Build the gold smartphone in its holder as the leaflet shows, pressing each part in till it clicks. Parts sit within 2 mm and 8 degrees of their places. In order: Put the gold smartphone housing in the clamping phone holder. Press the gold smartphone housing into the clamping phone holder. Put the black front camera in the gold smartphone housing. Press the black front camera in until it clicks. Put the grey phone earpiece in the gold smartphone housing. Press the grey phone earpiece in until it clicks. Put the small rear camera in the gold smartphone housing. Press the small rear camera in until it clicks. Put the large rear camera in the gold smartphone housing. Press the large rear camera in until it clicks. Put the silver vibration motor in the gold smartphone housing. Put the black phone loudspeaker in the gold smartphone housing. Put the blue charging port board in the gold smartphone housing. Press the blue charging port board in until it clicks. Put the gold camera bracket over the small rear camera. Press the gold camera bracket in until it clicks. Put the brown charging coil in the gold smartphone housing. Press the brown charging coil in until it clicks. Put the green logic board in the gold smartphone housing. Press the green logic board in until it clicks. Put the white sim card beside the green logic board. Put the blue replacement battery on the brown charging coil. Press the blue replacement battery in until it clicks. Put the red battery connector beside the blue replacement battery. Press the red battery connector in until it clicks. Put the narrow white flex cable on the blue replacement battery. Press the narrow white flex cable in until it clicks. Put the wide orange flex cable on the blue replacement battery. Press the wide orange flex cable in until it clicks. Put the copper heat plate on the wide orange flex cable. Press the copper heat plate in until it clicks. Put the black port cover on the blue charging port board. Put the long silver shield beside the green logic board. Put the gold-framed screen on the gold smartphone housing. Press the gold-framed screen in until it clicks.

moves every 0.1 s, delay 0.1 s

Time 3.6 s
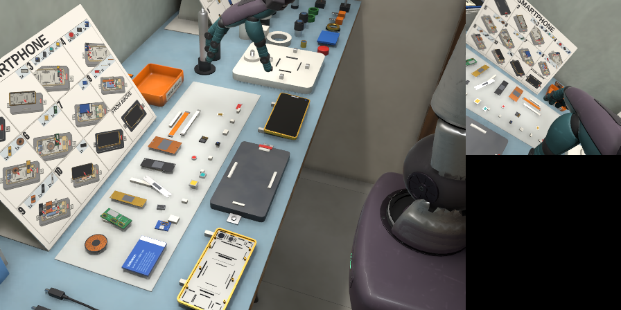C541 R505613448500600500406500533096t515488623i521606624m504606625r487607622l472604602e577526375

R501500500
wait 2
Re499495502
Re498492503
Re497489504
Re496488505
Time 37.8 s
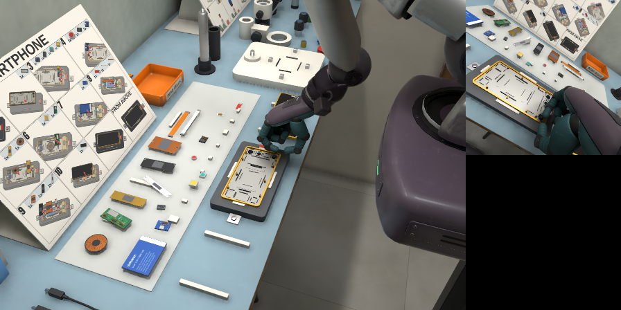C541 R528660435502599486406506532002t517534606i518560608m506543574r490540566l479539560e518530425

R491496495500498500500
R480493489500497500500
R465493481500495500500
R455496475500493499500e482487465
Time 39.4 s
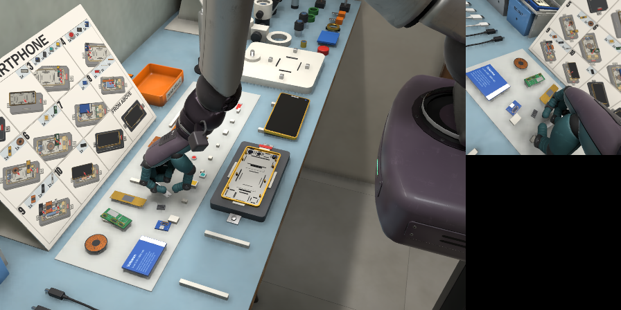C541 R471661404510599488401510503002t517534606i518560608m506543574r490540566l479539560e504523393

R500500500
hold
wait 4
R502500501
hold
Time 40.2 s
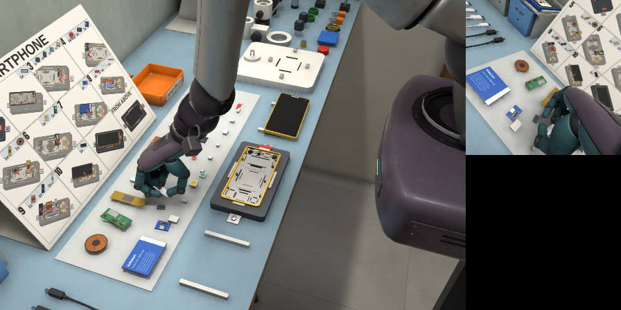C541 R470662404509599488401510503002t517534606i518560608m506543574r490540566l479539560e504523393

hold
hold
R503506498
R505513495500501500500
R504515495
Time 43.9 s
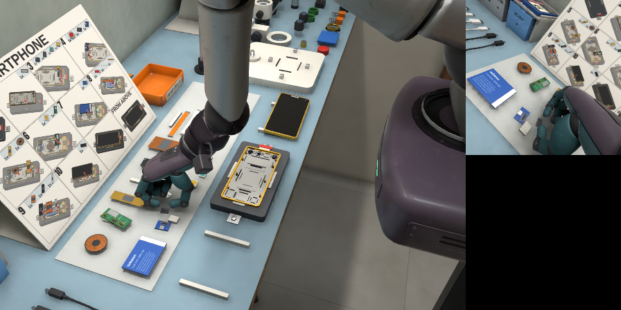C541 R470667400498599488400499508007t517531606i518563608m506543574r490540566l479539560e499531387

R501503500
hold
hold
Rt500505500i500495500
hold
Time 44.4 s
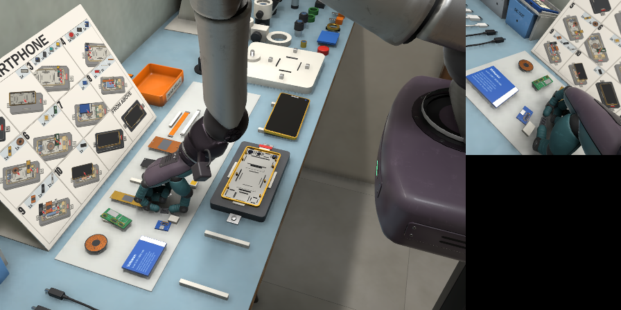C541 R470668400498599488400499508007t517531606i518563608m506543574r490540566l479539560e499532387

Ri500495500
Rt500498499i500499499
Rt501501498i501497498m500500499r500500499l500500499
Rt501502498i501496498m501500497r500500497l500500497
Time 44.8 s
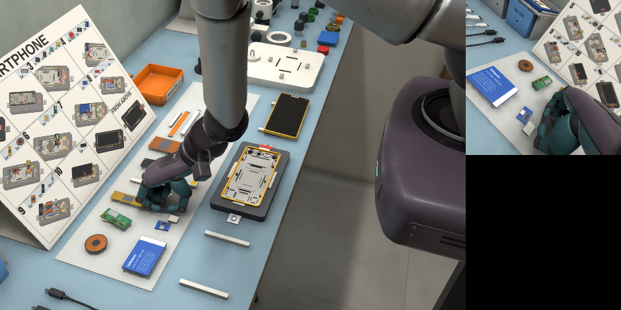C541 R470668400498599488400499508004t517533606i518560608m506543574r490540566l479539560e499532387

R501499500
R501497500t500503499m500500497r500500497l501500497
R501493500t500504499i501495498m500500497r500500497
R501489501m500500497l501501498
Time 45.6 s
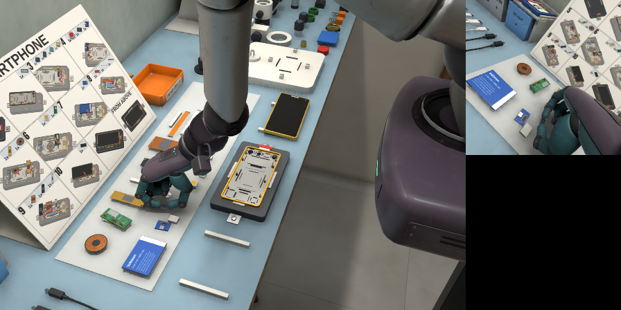C541 R470665400498599488400499508003t518532607i519559608m506543567r490540559l479540554e500529387

hold
R507490504500501500500t500505497m500501499r500501499
R514482510500502500500
R528481520500504500500
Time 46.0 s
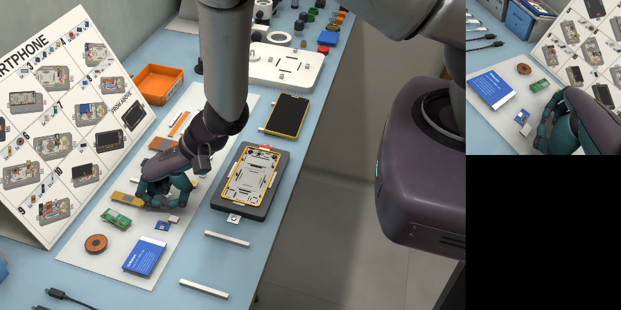C541 R472662401498599488400499510004t518533607i518559608m506544565r490542558l479541553e501526388

R539487528500505500500
R547494534500506500500
R549497535500506500500e506503527
R550499536500507500500
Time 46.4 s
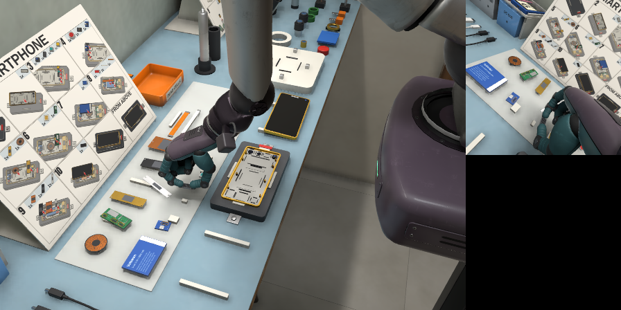C541 R487659412497599488401499517004t518533607i518559608m506544564r490542558l479541553e505524396

R549500535500507500500
R549501535500507500500
R550501535500507500500
R550501535500507500500
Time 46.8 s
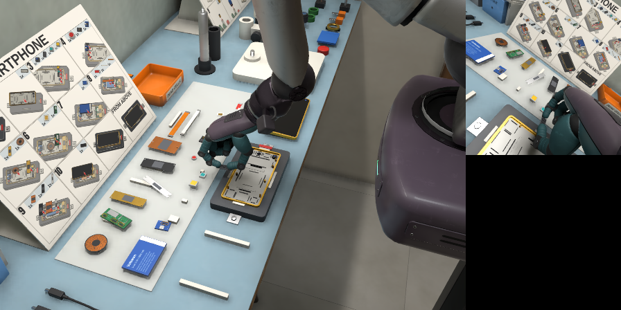C541 R502659424496599489403499524004t518533607i518559608m506544564r490542558l479541553e508527409

R548503533499506500500e514513535
R539507527499505500500
R527510519500504500500
R515512510
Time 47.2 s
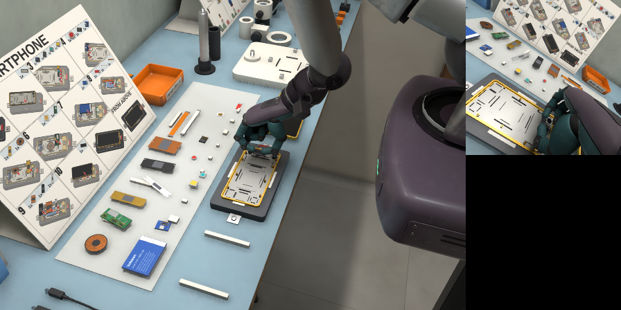C541 R518660435495599488405499531004t518533607i518559608m506544564r490542558l479541553e513532421

R506510504
R502507501
hold
hold
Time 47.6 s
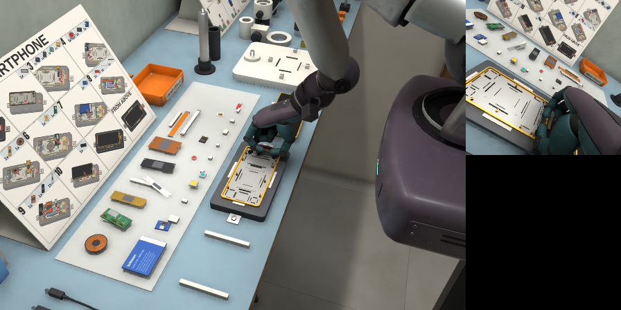C541 R520664437495599489406499533004t518533606i518559608m506544564r490542558l479541553e513536423

hold
Rt500503498i501496498
Rt500502499i501498499
Rt500499500i500501500
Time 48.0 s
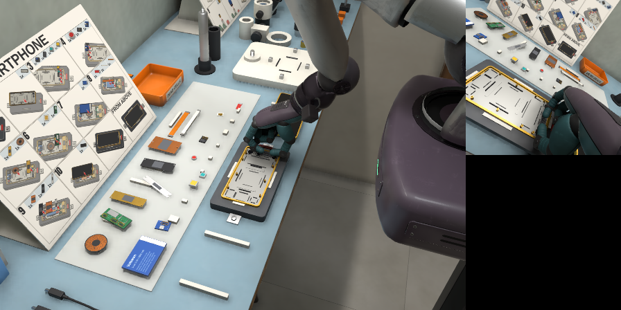C541 R520664437495599489406499533004t518533606i519560608m506544564r490542558l479541553e513536423

Rt500497500i499503500
Rt500497501
Rt500498500
hold
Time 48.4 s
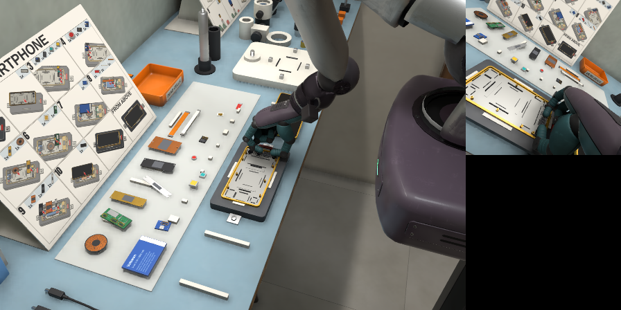C541 R520664437495599489406499533007t518531606i518563608m506544564r490542558l479541553e513536423

R501497499
R501494499
R506494499499500497500t500500501i500501500m500500502r500500502l500500502
R515497497498500494500m500499506r500499504l500499504
R515501497498499494500t500501500i500500499m500500506
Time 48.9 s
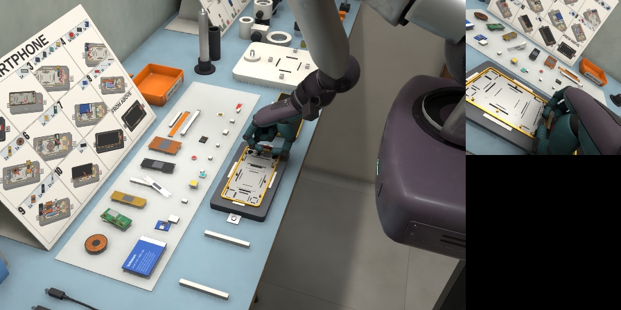C541 R522662437497599488406501533008t518530606i518563608m506544566r490542559l479541554e513534422

R510504498m500500506r500500503l500499504
R504506499499500498500m500500504r500500503l500499503
R501505500m500500502
Rm500500502r500500502
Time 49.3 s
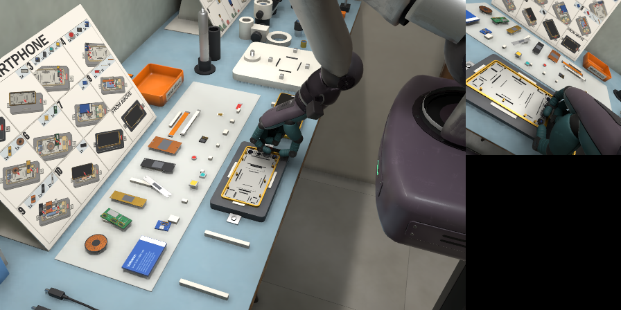C541 R525664436502599486406506532006t518531606i518562607m506543573r490541564l478539559e513535422

Rm500500501r500500502
R501496499i500501502
R501489499r500499501
R501487499
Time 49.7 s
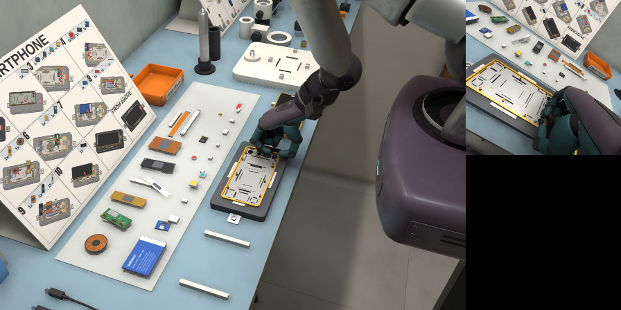C541 R525663436502599486406507532006t518531606i518563608m507543574r490541566l478539559e513533422

hold
Ri500500499
Rl501500501
hold
Rt500501500i500498500
R498497499500494501500t500502499i500498499l500500499
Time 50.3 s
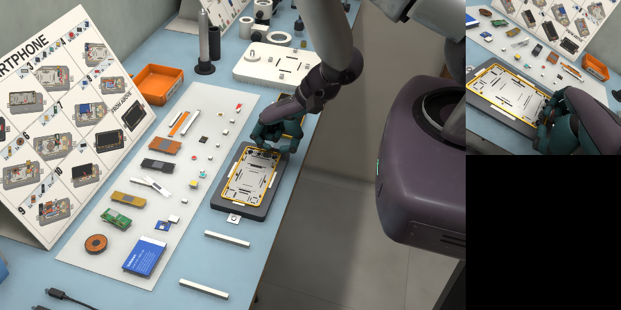C541 R525661436502599486406507532007t518531606i518563608m507543574r490540566l479539560e514531421

R494493498501486501500t500501500i500499500l500500499
R488493496501474501500t500501500i500499500e494497490
R483495494500464501500t500503499i501497499m500500497r500500498l500501498
R480498492500458501500t499500500i500500501m500500499r500500499l500500499
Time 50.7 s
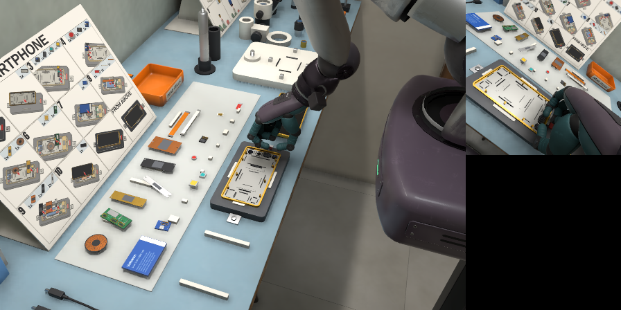C541 R521659435505599488400505505003t518533606i518561607m507543573r490540565l479539558e512530418

R480499492500456501500i500501501m500500501r500500501l500500501
R480499492500455501500
R480500493499455501500t500499501
R480500492499455500500
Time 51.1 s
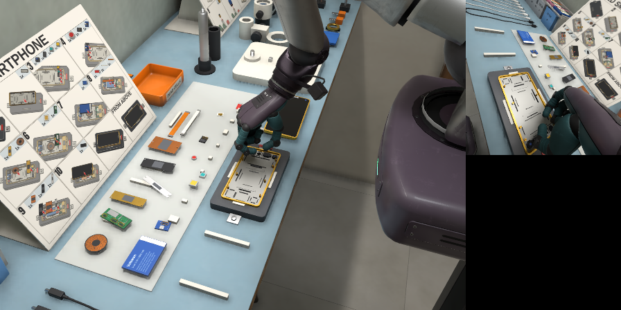C541 R514659433509599491410504456004t517533606i518562608m507543574r490540566l479539559e508532413

R480500492499455500500
R480499492499456501500
R480499492499456501500
R480499492499456501500
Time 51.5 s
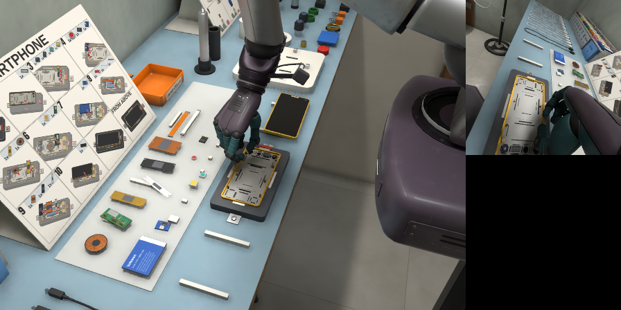C541 R507659430512599496448503414005t517533607i518562608m507543574r490540566l479539559e503537406

R480499492499455500500
R480500492499455500500
R480500492499455500500
R480500492499456500500
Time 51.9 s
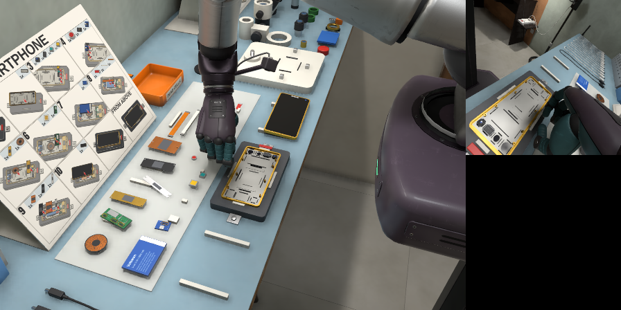C541 R498659427512599503511502401005t517533607i518562608m507543574r490540566l479539559e498541397

R480499492500456500500
R480499492500456500500
R481500492500455499500
R481502493500455499500
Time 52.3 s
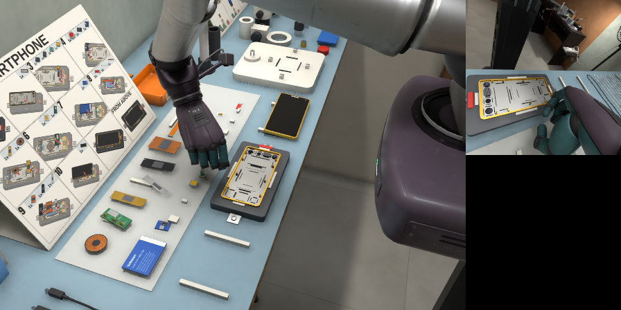C541 R490659424508599508563501422005t517533607i518562608m507543574r490540566l479539559e494545385

R481505493500456499500e492520459
R484507494500462499500e494521460
R488508495500471499500e496520467
R493505497500483500500e498514478
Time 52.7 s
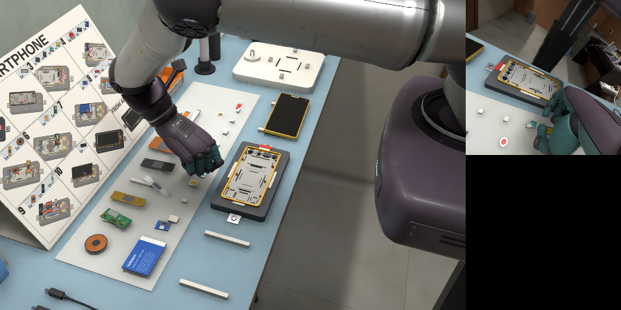C541 R484661422505599511591500458005t517533607i518562608m507543574r490540566l479539559e492551371

R498502499500492500500
R500500500
hold
hold
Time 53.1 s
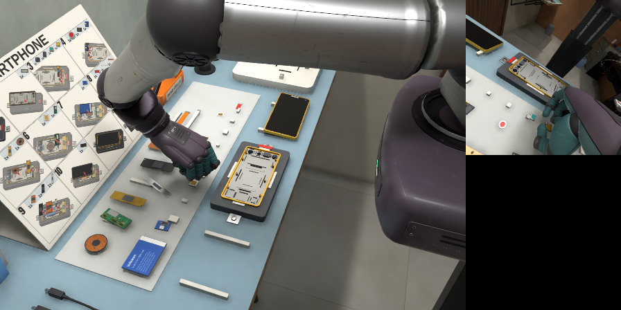C541 R483662422504599511595499468005t517533607i518562608m507543574r490540566l479539559e492553368

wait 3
R502500501
hold
hold
R501499501
hold
hold
R506505503500502500500
R512512506500505500500
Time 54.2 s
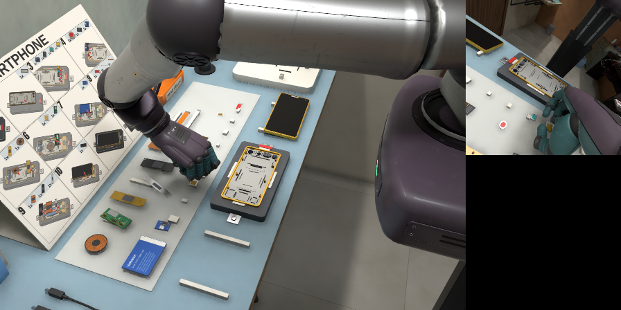C541 R483662422504599512594500467005t517533607i518562608m507543574r490540566l479539559e492554368

R513516506
R508515504
R503510501500501501500
hold
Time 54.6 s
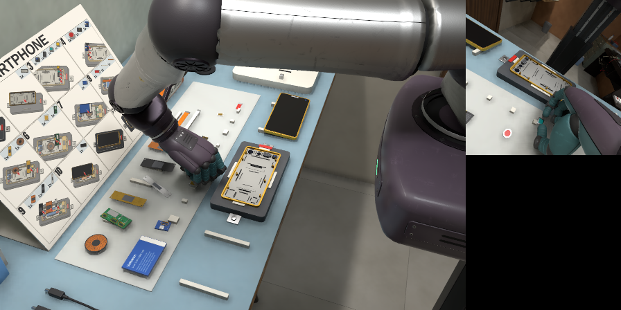C541 R486668424505599511593500463005t517533607i518562608m507543574r490540566l479539559e492557371

R501501500
hold
hold
Rt500505500i500495500
hold
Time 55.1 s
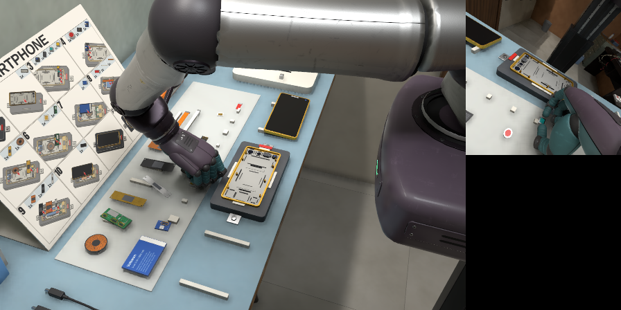C541 R486668423505599511593500463003t517534607i518561608m507543574r490540566l479539559e492557371

Ri500494500
Rt500498499i500499499
Rt501501498i501497498m500500499r500501498l500500499
Rt501502497i501496497m500500497r500500497l500500497
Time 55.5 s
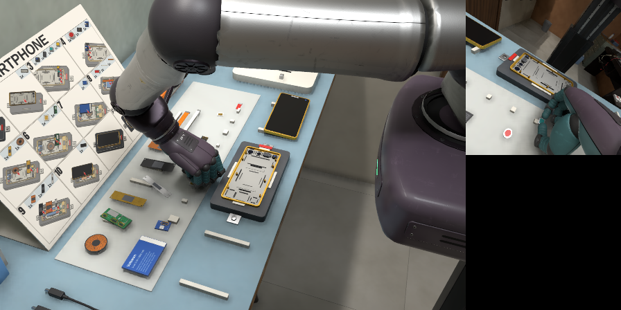C541 R486668423505599511593500463001t517534606i518557608m507543574r490540566l479539559e492557371

R501499501t501504498l501500497
R501497501m500500497r500500497
R501494501m500500497r500500497l501501498
R501490500m500500497l500500498
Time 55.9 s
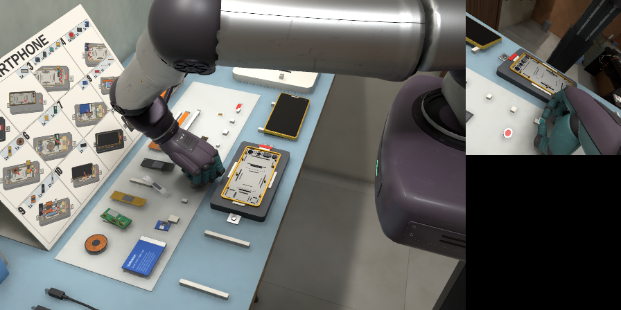C541 R486667424505599511593500463001t518534606i519557608m507543570r491540562l479540556e492557371

R502489500m500500497r500500497l500500498
hold
Rt500504498m500500497r499501498l500501498
hold
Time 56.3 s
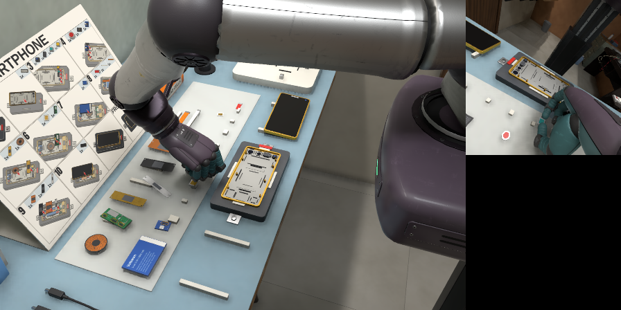C541 R487665423505599511593500463001t518534606i519557608m507543566r490540559l479540553e492555370

hold
R508489504m500501499r500501499l500501499
R517480508
R534481516
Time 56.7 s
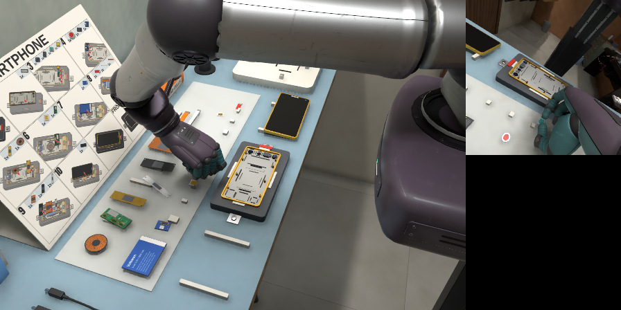C541 R489661425504599511593500463001t518534606i519557608m507544564r490541558l478541552e492552370

R549489522500499500500
R559496527500499499500
R559500528
R548506522
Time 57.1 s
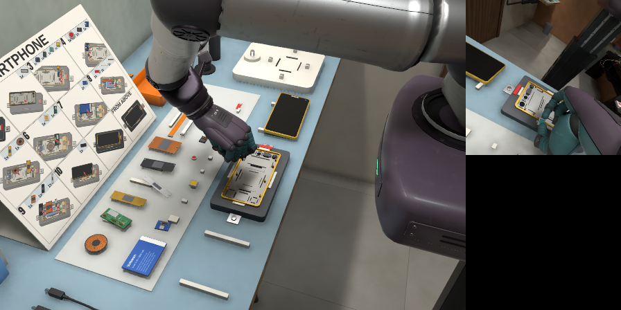C541 R510659435505599511593500464001t518534606i519557608m507544564r490541558l478541552e493547373

R534510515500499500500
R518512508
R508511503
R503507501
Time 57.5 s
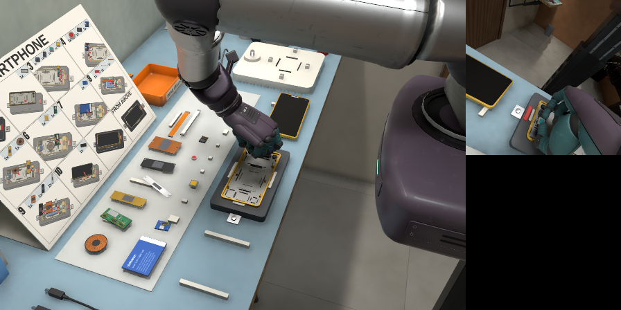C541 R516663438505599511594500465001t518534606i519557608m507544564r490541558l478541552e493550377

R501503500
hold
hold
hold
hold
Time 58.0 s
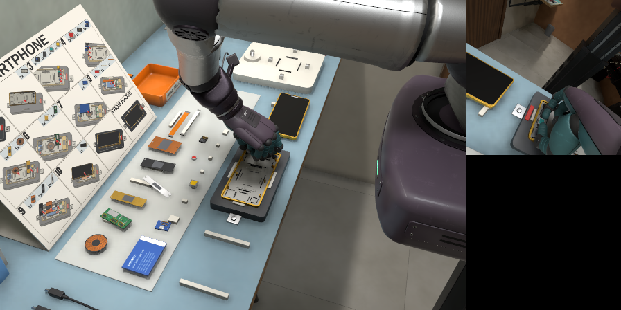C541 R516664438505599511594500465001t518534606i519557608m507544564r490541558l478541552e492550377

Rt500502499i500498499
Rt500499500i500499500
Rt500498500i500502500
hold
Rt500499500i500503500m500500502r500500501l500499501
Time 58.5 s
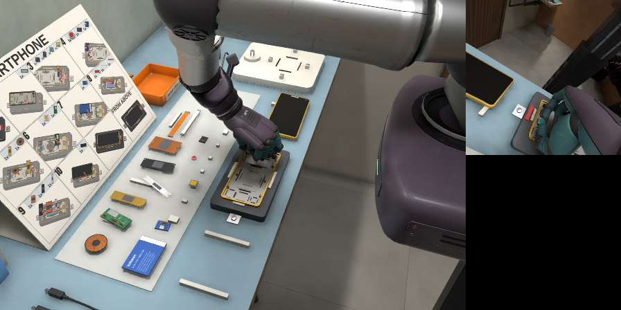C541 R516664438505599511594500465003t517533606i518559608m507544564r490541558l478541552e492550377

Rm500499505r500500503l500499504
R501497500m500500506r500500504
R501494500m500500506
R497493502500500502500m500500505r500500502l500500502
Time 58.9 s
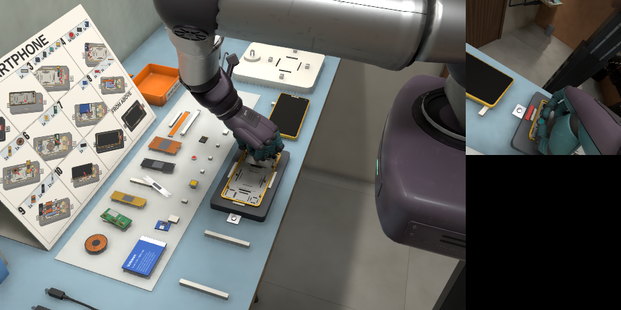C541 R516663438505599511594500465004t517533606i518560608m507544570r490541561l478540556e493550377

R490495504502500505500r500500502
R488500505502500507500r500500502l500500502
R492504503r500500502
R498506502
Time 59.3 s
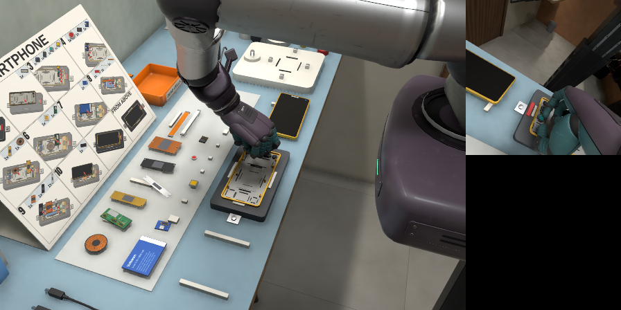C541 R513662439499599513593506465004t517533606i518560608m507544574r490541564l478540558e493548377

R501505501r500499501
Rr500499501l501499501
R501502500i499501501r500499501
R501497500
